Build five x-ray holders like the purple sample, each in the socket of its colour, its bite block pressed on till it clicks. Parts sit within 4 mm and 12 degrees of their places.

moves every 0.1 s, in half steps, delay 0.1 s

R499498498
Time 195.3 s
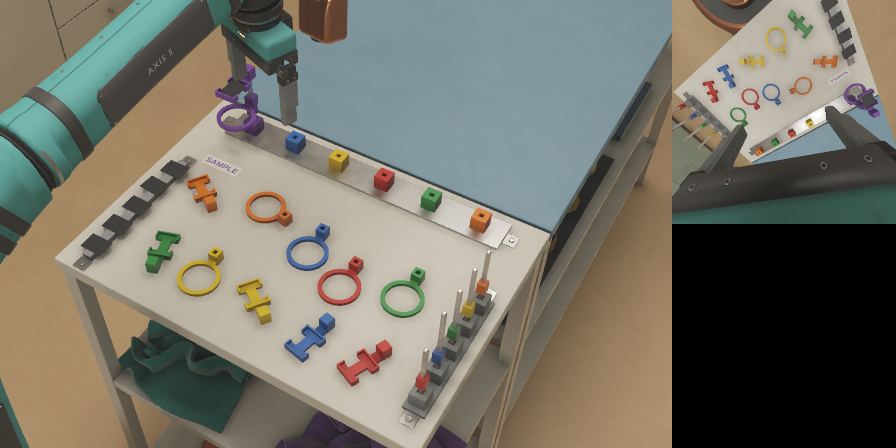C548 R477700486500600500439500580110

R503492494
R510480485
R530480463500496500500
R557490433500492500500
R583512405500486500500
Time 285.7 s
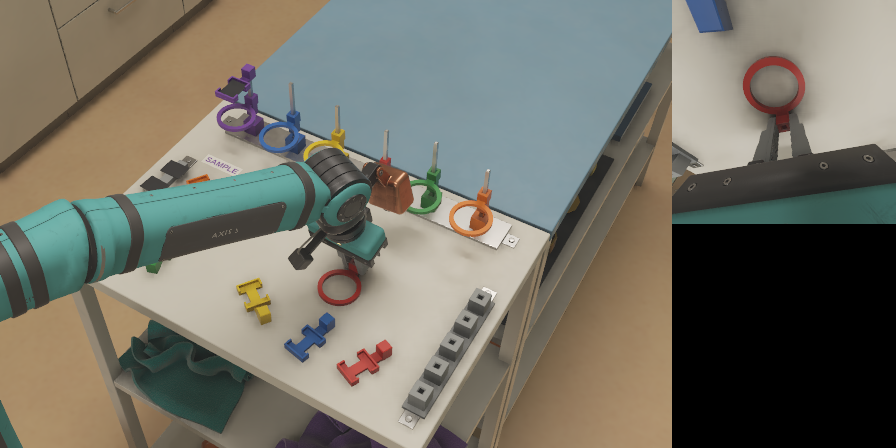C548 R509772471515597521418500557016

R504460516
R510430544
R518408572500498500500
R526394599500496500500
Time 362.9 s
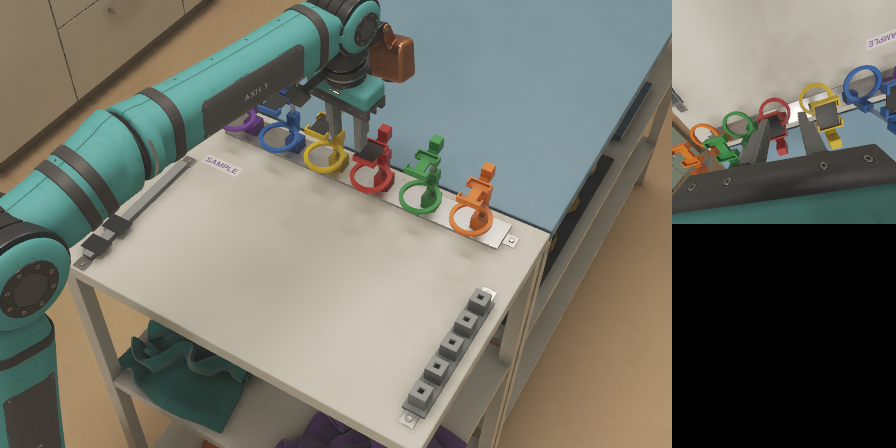C548 R503735503504600505425500566038

R340524477499568503500
R345542477497568504500
R348552479498568505500
R348560479500568504500
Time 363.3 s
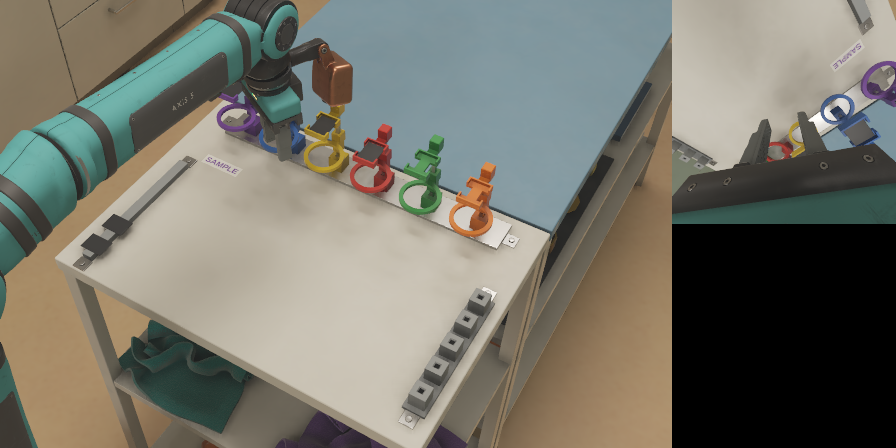C548 R476738500505600502457500590038

R349562481500568504500
R348562479500568504500
R351562480500570504500
R351562480500568504500
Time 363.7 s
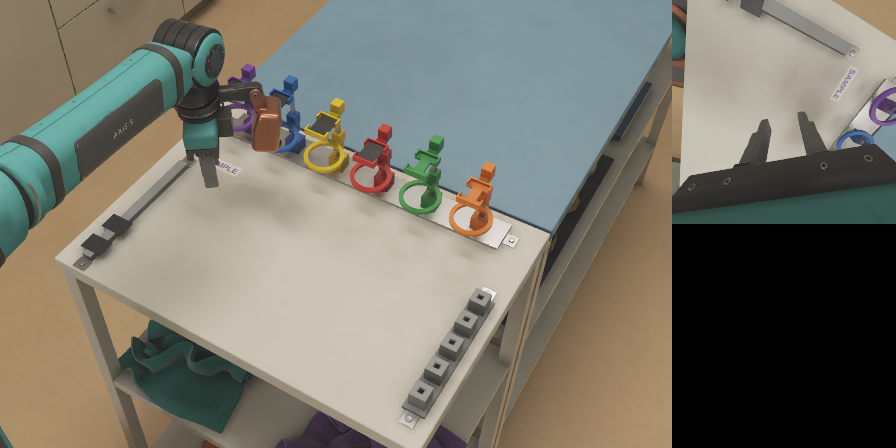C548 R449749497503600500497500600038

R353562479500568504500
R363562481502562504500
R380560483502554504500
R412552488502536504500
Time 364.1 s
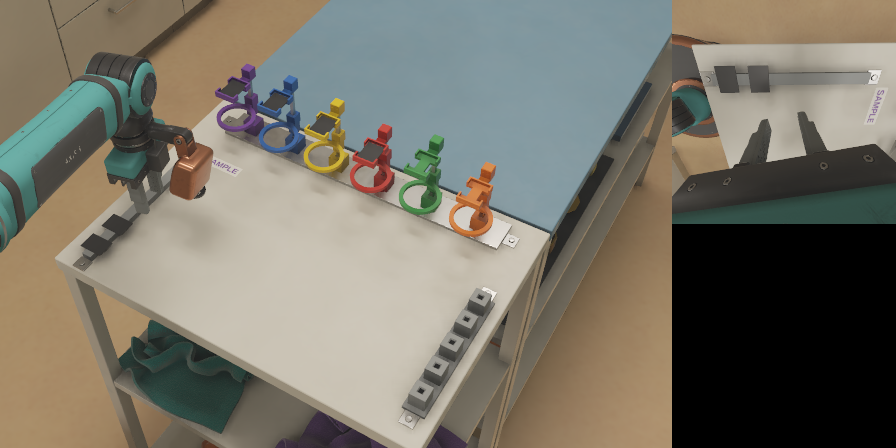C548 R424760493502600500537500593038

R444540494500520504500
R473522496499508503500
hold
hold
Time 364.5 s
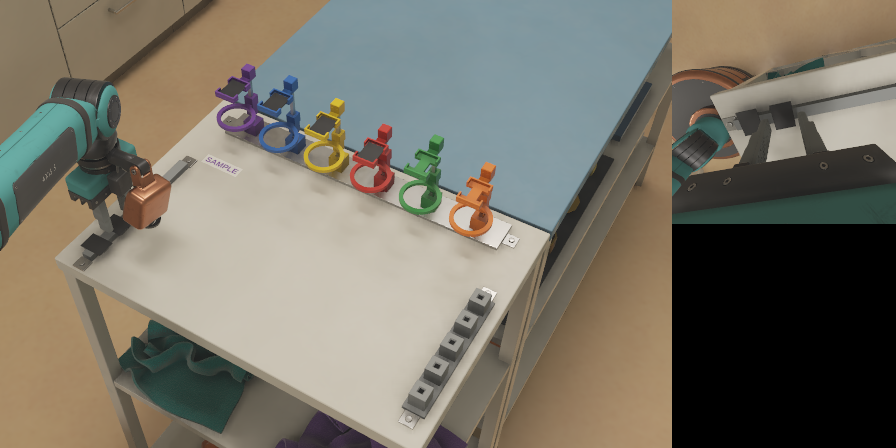C548 R412768492500600500552500585038

hold
R499504498
R501512497
R501516497
R501516497
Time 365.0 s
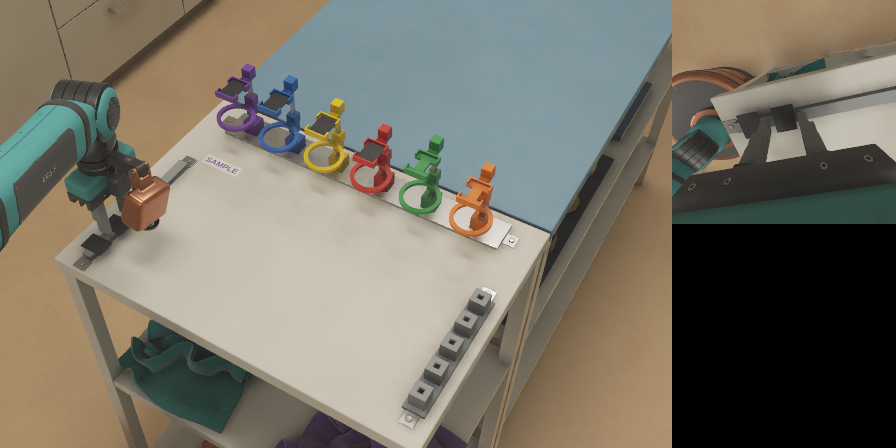C548 R411770492500600500552500585038

hold
R499504498
R499502498500500500490
hold
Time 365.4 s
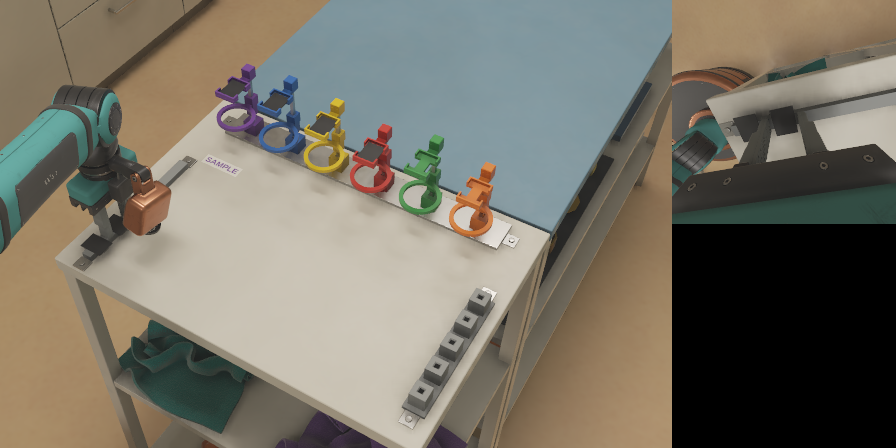C548 R412771492500600500552500585038

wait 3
R499502498500500500497
hold
hold
R506488499
R518474499500496500500
R552454499503484501500
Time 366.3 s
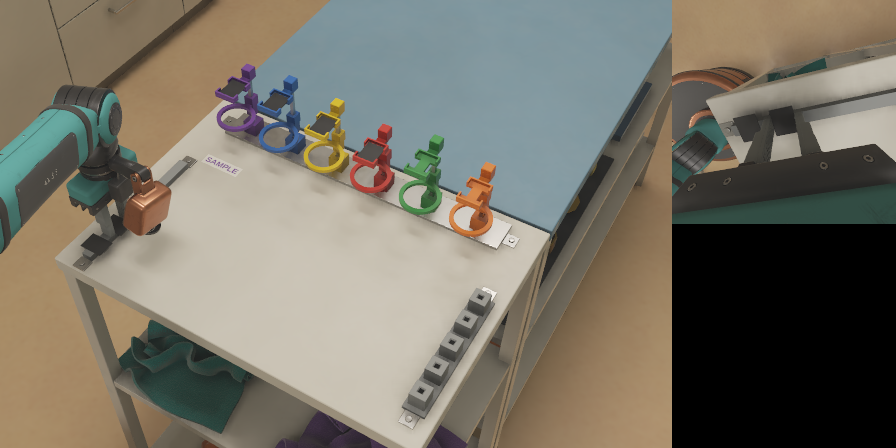C548 R412771492500600500552500585030

R585444498505468502500
R618442500506456503500
R636446500506448503500
R646450501506444503500
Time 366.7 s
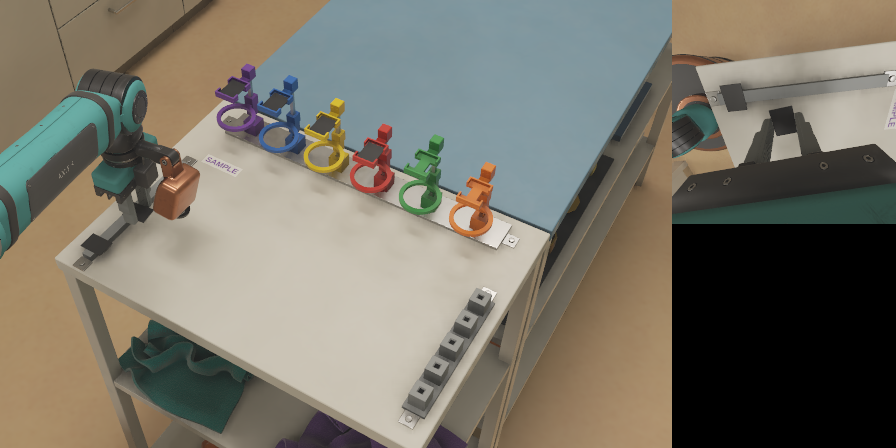C548 R427762492498600502535498594030

R648452500506444503500
R648454500505444504500
R648454500505444504500
R649454499503444505500
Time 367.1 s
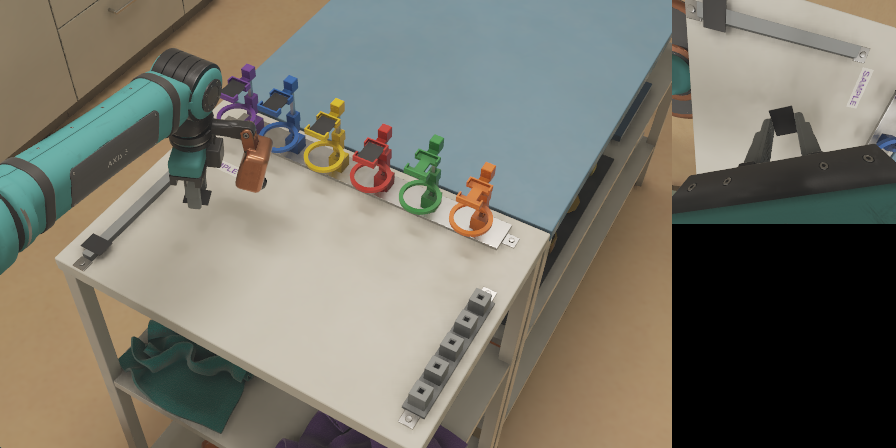C548 R449755493494600505506496600030

R649452499503444505500
R648452497503444505500
R647454498503442505500
R647454498501442506500
